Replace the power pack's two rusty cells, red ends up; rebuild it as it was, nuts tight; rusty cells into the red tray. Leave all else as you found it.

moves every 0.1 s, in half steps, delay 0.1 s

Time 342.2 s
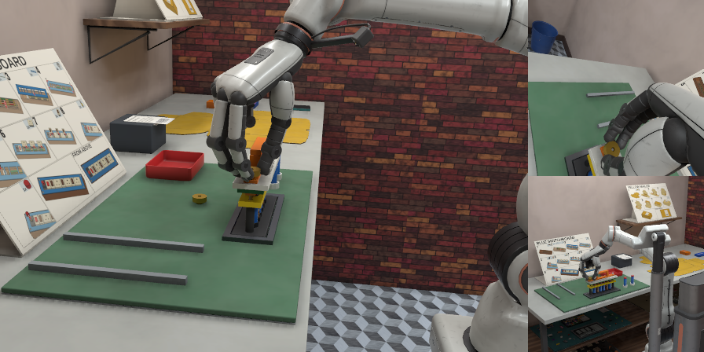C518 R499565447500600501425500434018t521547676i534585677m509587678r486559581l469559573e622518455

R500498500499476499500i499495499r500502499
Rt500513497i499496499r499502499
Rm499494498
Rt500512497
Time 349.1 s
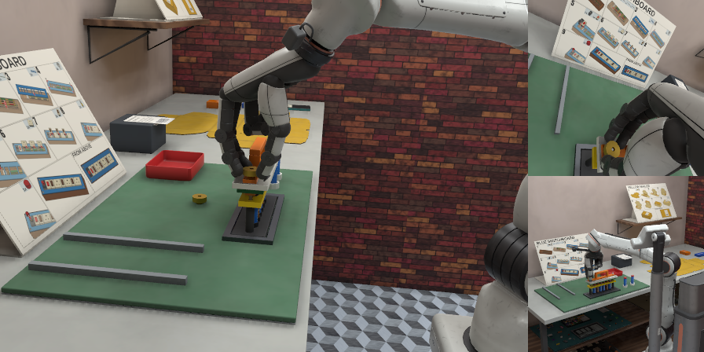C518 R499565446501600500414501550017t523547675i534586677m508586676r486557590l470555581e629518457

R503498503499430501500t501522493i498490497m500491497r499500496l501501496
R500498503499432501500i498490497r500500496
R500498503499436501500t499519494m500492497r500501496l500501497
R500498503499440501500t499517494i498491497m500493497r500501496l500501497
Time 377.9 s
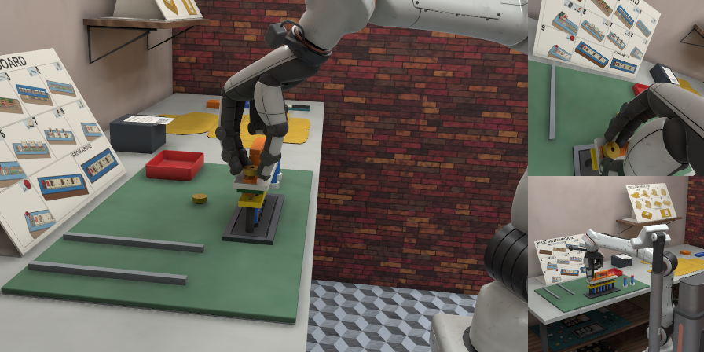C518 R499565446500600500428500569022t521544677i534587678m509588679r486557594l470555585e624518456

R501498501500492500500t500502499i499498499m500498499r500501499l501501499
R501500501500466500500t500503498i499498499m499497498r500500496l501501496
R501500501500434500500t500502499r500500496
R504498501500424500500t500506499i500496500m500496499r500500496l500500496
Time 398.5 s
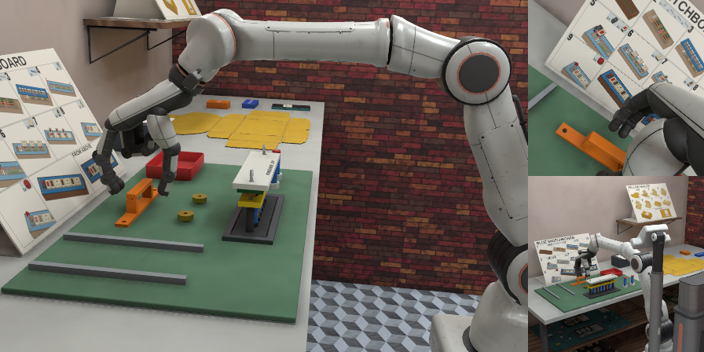C518 R449584474500600500401500513066t521522676i533609677m510610678r486557593l470556582e585526460

R503490500l500500502
R503476500r500500501
R503460500l501499501
R504452499
R516440499
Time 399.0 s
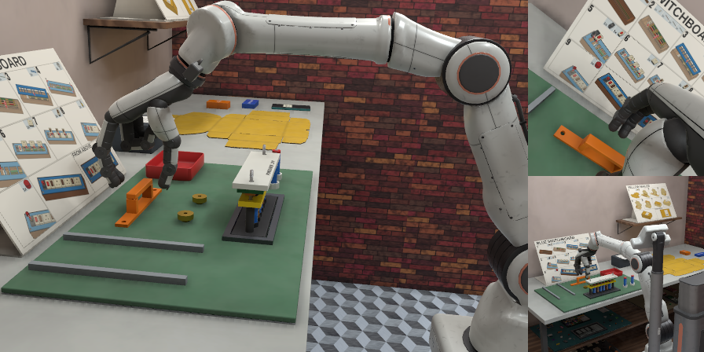C518 R449578474500600500401500513066t521522676i533609677m510610678r486557594l470556584e585526460

R534432497
R554434494
R576450492
R591468489
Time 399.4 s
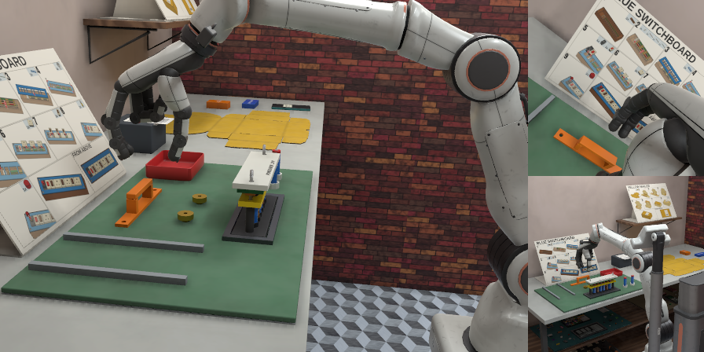C518 R460564472500600500401500513066t521522676i533609677m510610678r486557594l470555584e594522459

R600472487
R600474487
R602474489
R599476489
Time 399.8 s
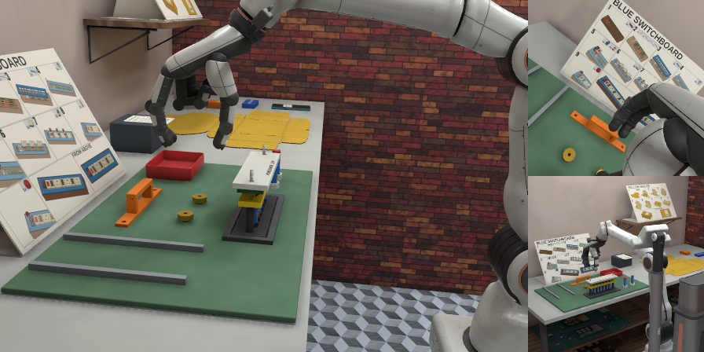C518 R479559470499600500401499513066t521522676i533609677m510610678r486557594l470555584e616518456

R593480489
R583500490
R565528492
R541550496
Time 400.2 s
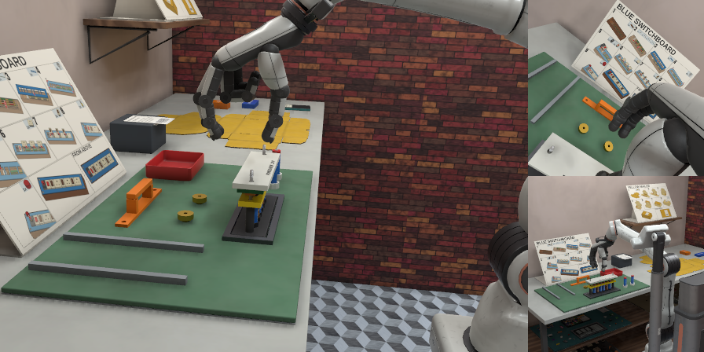C518 R500559467499600500401499513066t521522676i533609677m510610678r486557594l470555584e634518454

R518558499
R506552500
R500536500
R501520501
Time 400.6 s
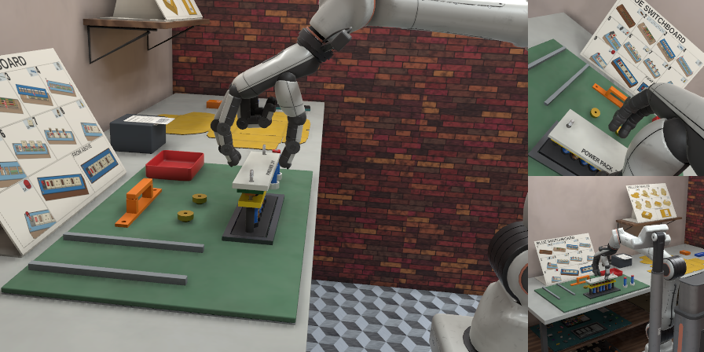C518 R502569467500600500401500513066t521522676i533609677m510610678r486557594l470555584e637519453

R501508501500502500500
hold
hold
hold
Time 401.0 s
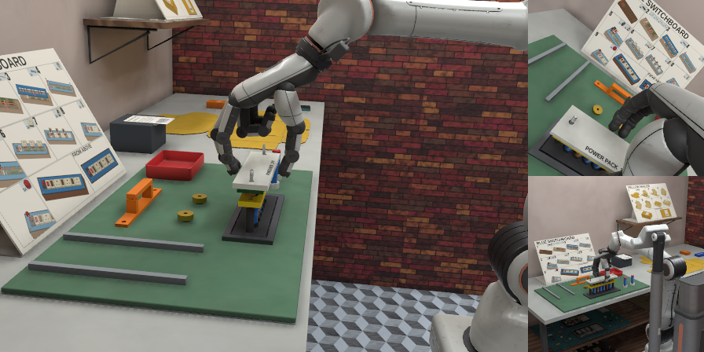C518 R502571467500600500401500514066t521522676i533609677m510610678r486557594l470555584e637519453

Rt500505500i500496500m499495500
hold
Rt500505500i500496500m500495500
Rt500504500i500496500m500496500
hold
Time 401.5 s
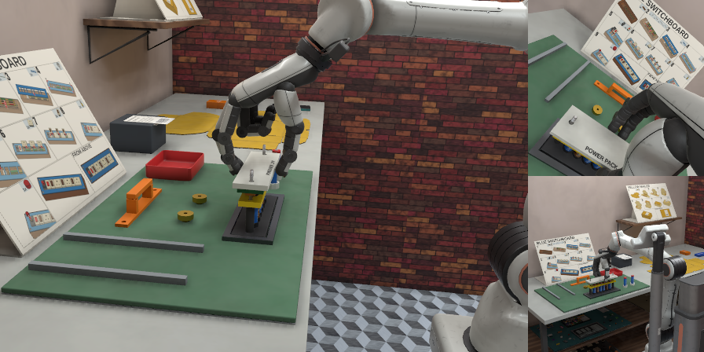C518 R502570467500600500401500514054t521528676i533604678m509604678r486557594l470555584e637519453

Rt500503500i500497500m500499500
Rt500504499i500499500m500498499r500500499
R501496499t501509499i500497500m500495499r500500496l500501497
R501484499t501514498i499495499m500493498l501500496
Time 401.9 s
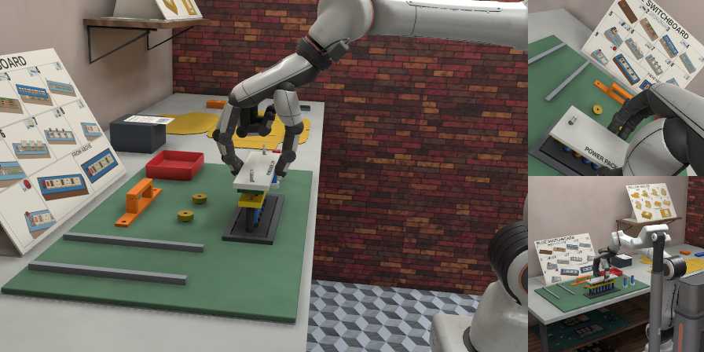C518 R502570467500600500401500514053t521529676i534604678m509603678r486557593l470556583e637519453

R501466501r500500496l501501496
R500454500t501514498i499492499m500491498r500500496l501501496
R497452497r500500496
R480456486r500501496l500501497
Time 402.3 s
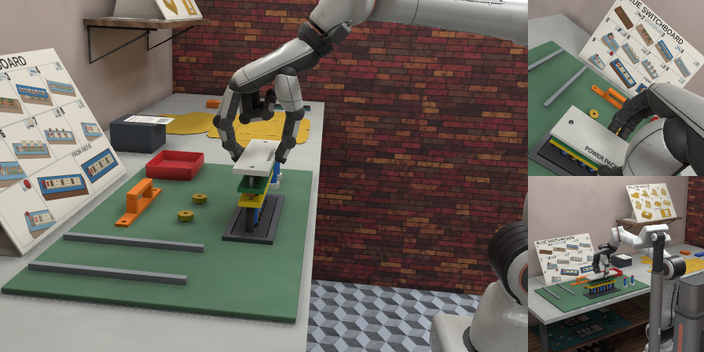C518 R501560466500600500401500514051t522530677i533602678m509602678r486557586l470557578e636519453

R460466474i500494499r500501496l500501497
R439490462t500512498i500495499m499493498r499501496l500501497
R425510453t500511498i500496499m499494498r499501496l500501497
R417522447t500510498l500501497
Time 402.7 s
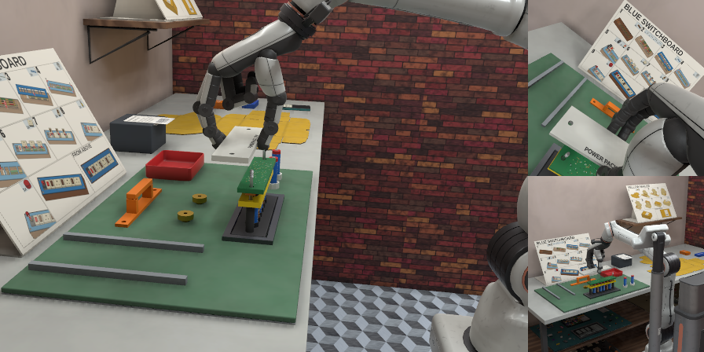C518 R487559457501600501401501514051t521530677i534602678m509602678r486558581l469559574e623518455

R418526446499498501500t500509499m500495499r500502498l500501498
R421528446t500510499
R421528449t501512498m500494498r500502499
R418528449m500494498r499502499
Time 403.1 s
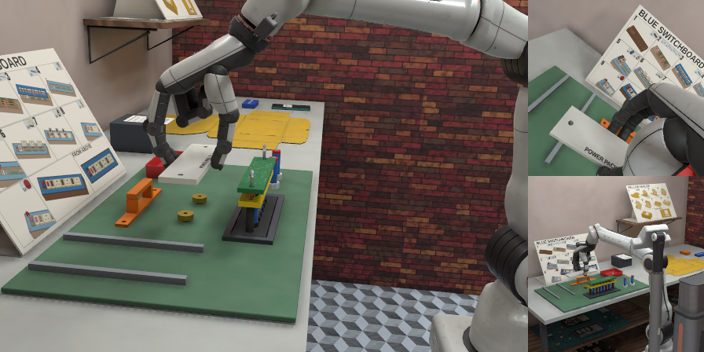C518 R471565447502600501401502513051t521529677i534602678m509602678r486559580l469559572e605519454

R421528449t501510498
R420528447
R420528447
R420528447t500512498i499495499
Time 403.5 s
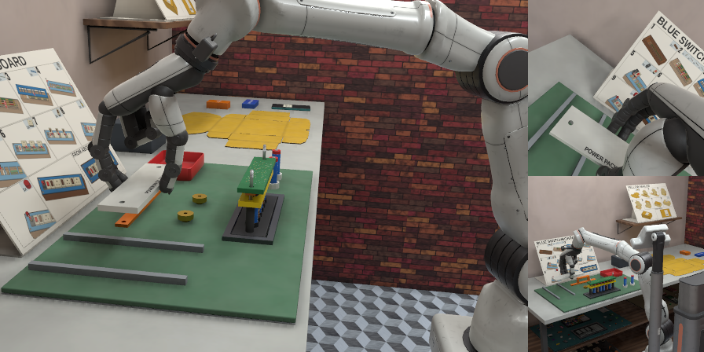C518 R453572435502600501401502513051t522529676i534602678m509602678r485561580l469559572e587525450

R422532450t500513498m500493499
R429542455
R442550465i500494499m500493498
R462552476
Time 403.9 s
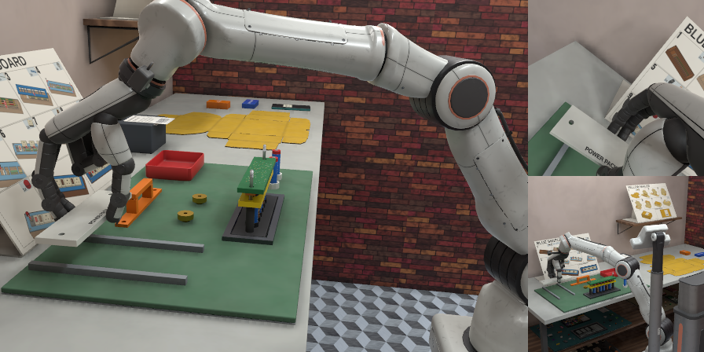C518 R436583424502600501401502513051t521530676i534602678m509602678r485561580l469559572e570535445

R483546491t501512498i500495499
R497532500m500494498
R501518501t500511498
R503506503
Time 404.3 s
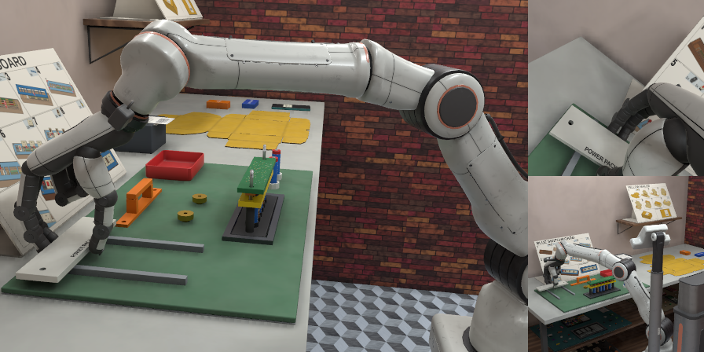C518 R435589423501600500401501513051t522529676i534602677m509602678r485561580l469559572e569536444

Rt500512498
hold
R500500503t501514498m499493499
hold
Rt501510499i499496500m500495499
Rt500504499i500499500m500498499
Rt500499500i500501500m500501500
Rt500499500i500502500m500502500
Rt500498500i500502500m500502500
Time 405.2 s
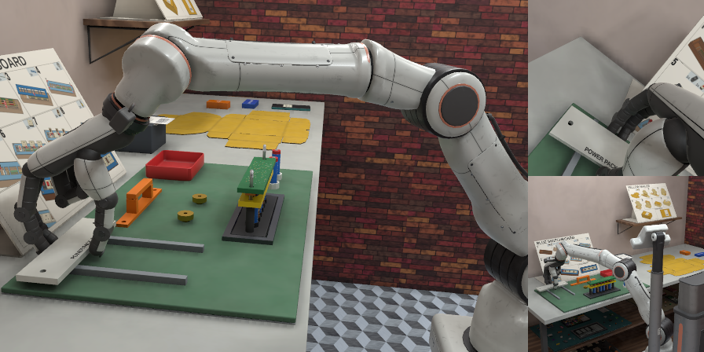C518 R435589424500600500401500513054t521528676i534603678m509603678r485561580l469559572e569536445

Rt500498500i500503500m500503500
Rt500497500i500503500m500503500
Rm500503500r500498503l500499502
Rt500499500r500497509l501497507
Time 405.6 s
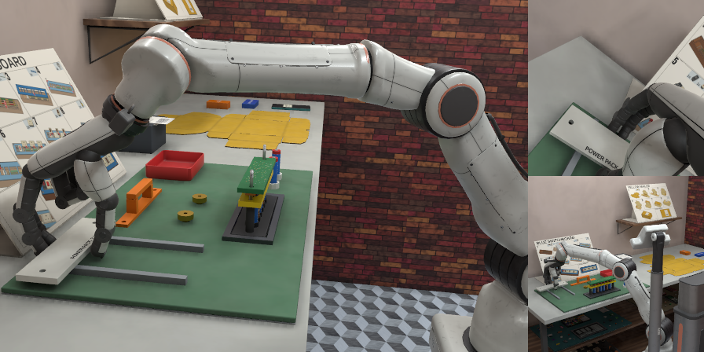C518 R435590424500600500401500513060t521525677i534607678m509607678r485560580l469559573e569536445

Ri500501500r501499507l500498505
R501494501r501499504l501497505
R503482500r500500503l501498504
R504468501l501498504
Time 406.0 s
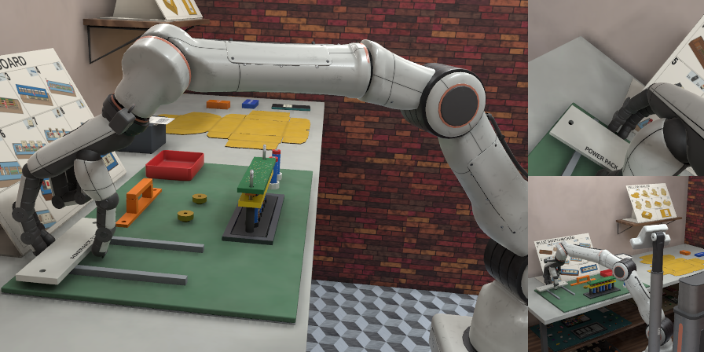C518 R435589424500600500401500513061t521525677i534608678m509608678r486558588l469556579e569536445

R511456509r499500503l501500503
R523450517r500500503l501500502
R547452530r500500503l500501502
R569458544
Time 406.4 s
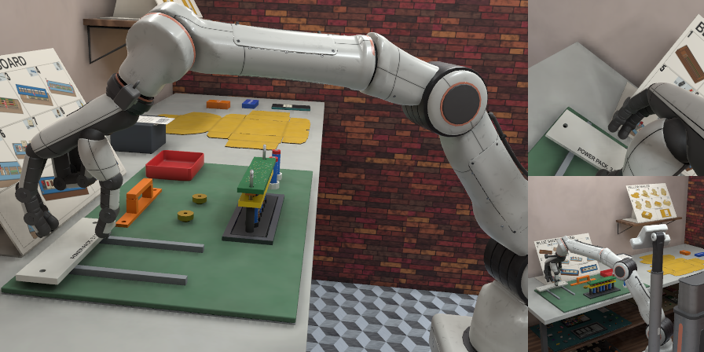C518 R440579427500600500401500513061t521525677i534608678m509608678r486558592l470555584e574532446

R582466554r500499502
R585472557
R585478557
R586478555
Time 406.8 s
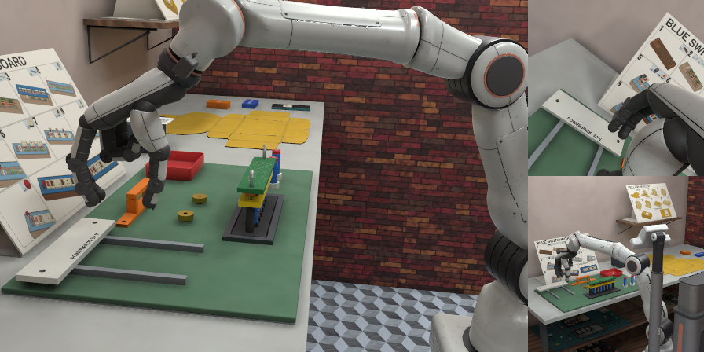C518 R455573437499600500401499513061t521525677i534608678m509608678r486557594l469555584e594522452

R585478557
R585476557
R586478555
R586478555
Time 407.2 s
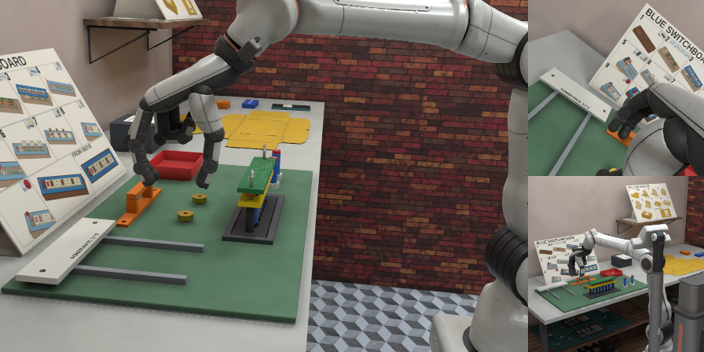C518 R474569449499600500401499513062t521525677i534608678m509608678r486557594l469555584e613518455

R588478557
R585480557
R580490553
R572502547
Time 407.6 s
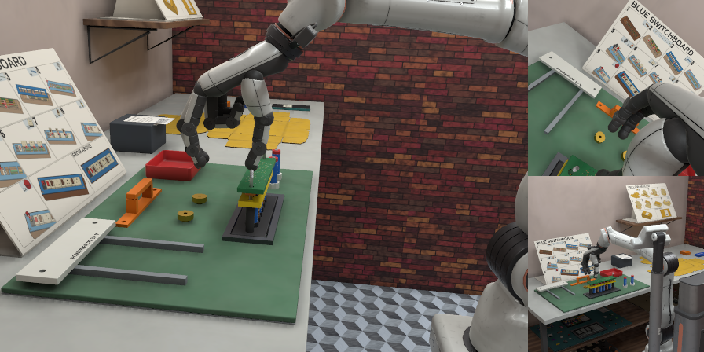C518 R495565462499600500401499513062t521525677i534608678m509608678r486557594l469555584e631518454

R548520531
R523536517
R507538507
R501526501
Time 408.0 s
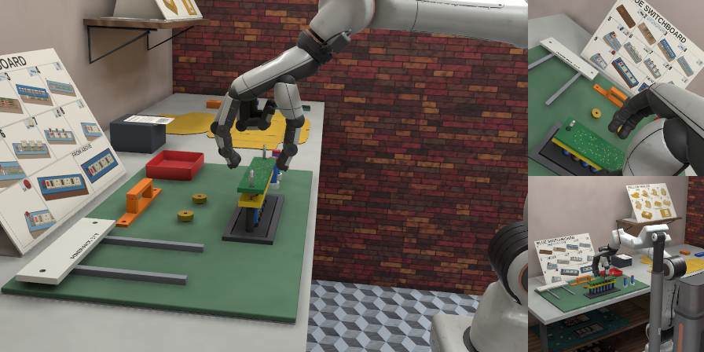C518 R502571467500600500401500513062t521525677i534608678m509608678r486557594l469555584e637519453

R500512500
hold
hold
hold
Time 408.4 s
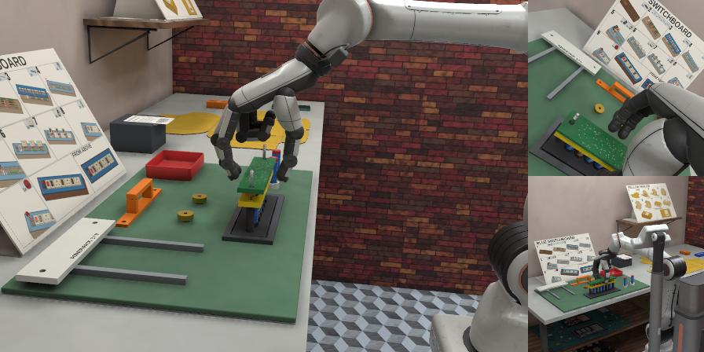C518 R502573467500600500401500513062t521525677i534608678m509608678r486557594l469555584e637519453

R501498501500502500500t500506500i500495500m500494500
Rt500511500i500490500m500488500
Rt500512500i500489500m500488500
Rt500504500i500496500m500494500
Rt500503500i500496500
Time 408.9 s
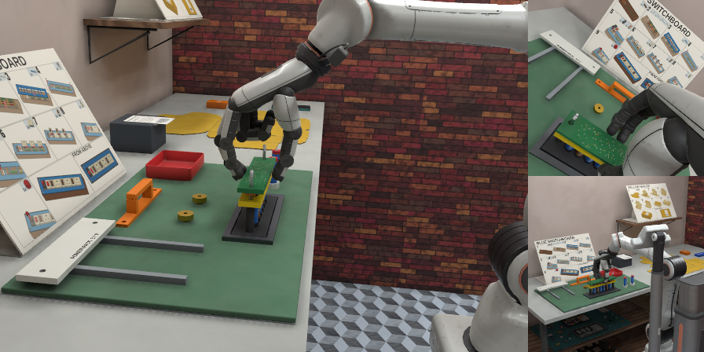C518 R502573467500600500401500514040t521535677i534597678m509597678r486557594l469555584e637519453

Rt500501499i500499500m500498499r500500499
Rt501506498i500497499m500495498r500501497l501501497
Rt501511498i499496499m500493498r500500496l501501496
Rt501511498r500500496
R501496501i499496499r500500496l501501496
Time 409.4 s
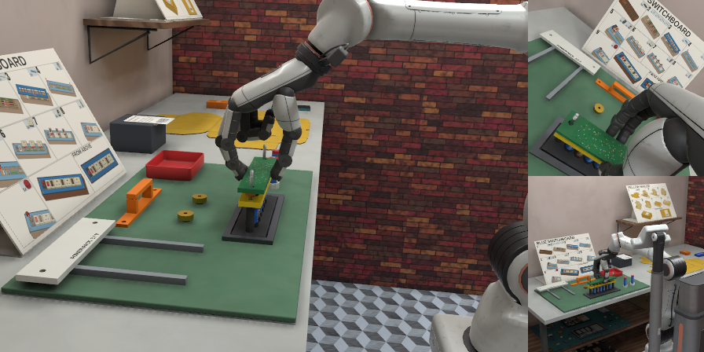C518 R502573467500600500401500514038t522537676i533596678m509595678r486557591l470556581e637519453

R503484500t500511498i500494499m499492498r500500496
R501468499r500501496l501501497
R500456500r500501496l500501497
R500452500
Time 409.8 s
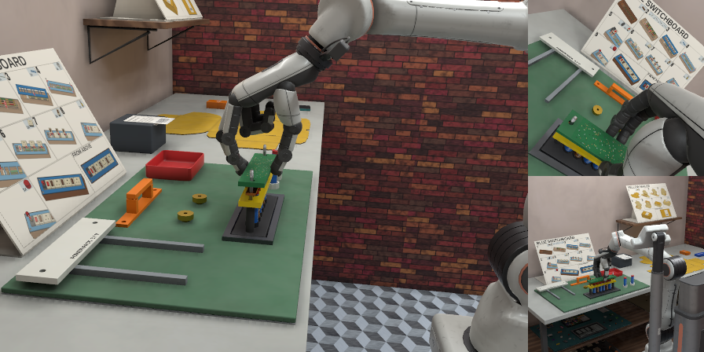C518 R502568467500600500401500514037t521536676i534595678m509595678r486558586l470558577e637519453

R497444497i499496499r499501496l500501497
R492442491
R477454477r500501497l500501497
R462474462
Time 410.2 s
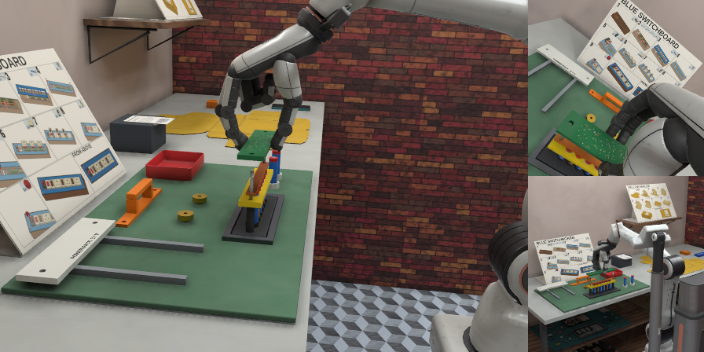C518 R500556465500600500401500514037t521536676i533595678m509595678r486558582l469559574e632518454

R448500448r500502498
R441520438
R438532435
R435534432
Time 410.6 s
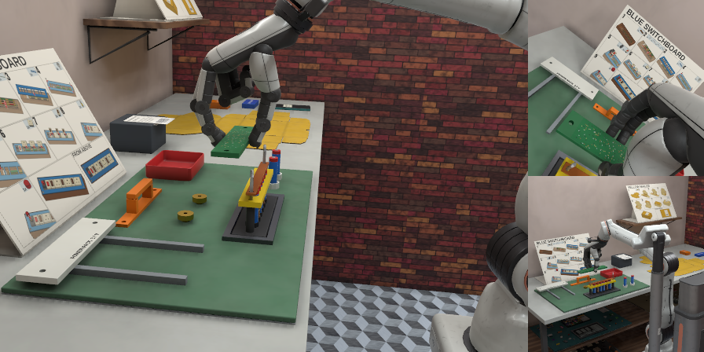C518 R488557453501600500401501514037t521536676i533595678m509595678r486560580l469559572e620518455

R437534433
R437534436
R435534435
R435534432
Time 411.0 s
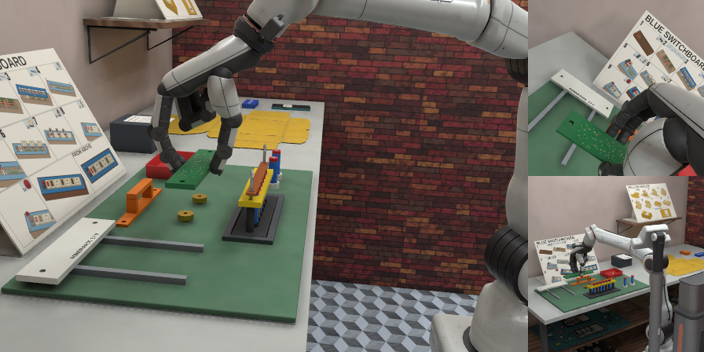C518 R474565438501600501401501514037t521536676i533595678m509595678r486560580l469559572e605519453

R438538435
R441544440
R453558453499498501500
R468566467
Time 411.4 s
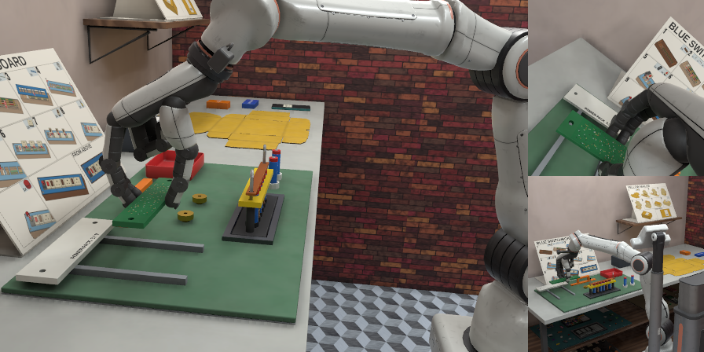C518 R460575424502600501401502514037t521536676i533595678m509595678r486560580l469559572e592523448

R483564483
R494554494
R501536501
R503520503
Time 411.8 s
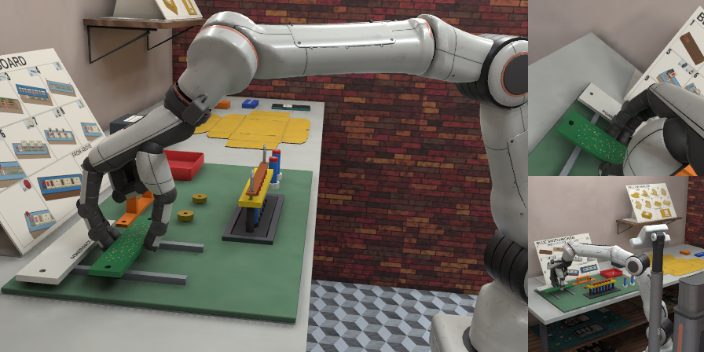C518 R456588421502600501401501513037t521536676i533595678m509595678r486560580l469559572e590524447

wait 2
Rt500509498i500497499m500495498r499501500
Rt500503500i500499500m500498500r500501500
Rt500499500i500501500m500501500r501500500
Rt500499500i500501500m500501500r500499500
Rt500498500i500502500m500502500
